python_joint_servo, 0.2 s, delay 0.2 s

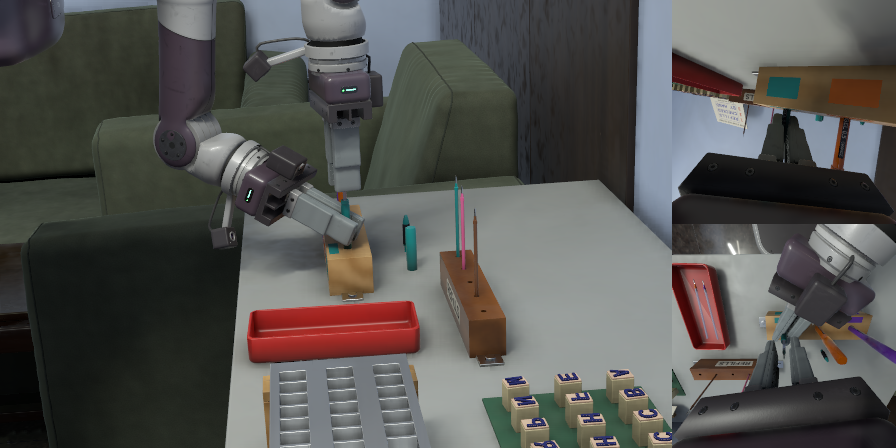R joints -13 42 37 83 0 17 13, 436 -104 128, 0 0 -100, 0 100 0, 20. L joints -38 68 52 66 0 -71 0, 436 -105 68, 71 -55 -43, 61 79 0, 9. Torso joints 824. Base. Camera 165 -1286 466, 20 93 -31, 97 -23 -6
right.servo_j([-0.225, 0.735, 0.651, 1.449, -0.004, 0.305, 0.232])
right.gripper.move(0.020)
left.servo_j([-0.667, 1.191, 0.903, 1.153, 0.008, -1.236, 0.003])
left.gripper.move(0.009)
torso.move(0.824)
base.move(0.000, 0.000, 0.000)

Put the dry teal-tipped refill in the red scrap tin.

right.servo_j([-0.224, 0.728, 0.650, 1.454, -0.002, 0.309, 0.229])
right.gripper.move(0.000)
left.gripper.move(0.000)
